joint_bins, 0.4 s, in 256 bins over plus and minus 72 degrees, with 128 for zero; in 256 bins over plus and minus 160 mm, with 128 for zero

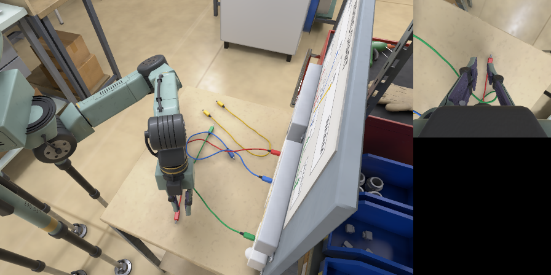R joints -25 95 66 117 -108 -95 7, 546 -275 70, -5 -23 -97, -97 24 -1, 20. Torso joints 617. Base. Camera 569 -545 716, 12 58 -81, 96 -26 -4

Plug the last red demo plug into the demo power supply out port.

126 125 126 132 126 126 138 43 128 128 128 128
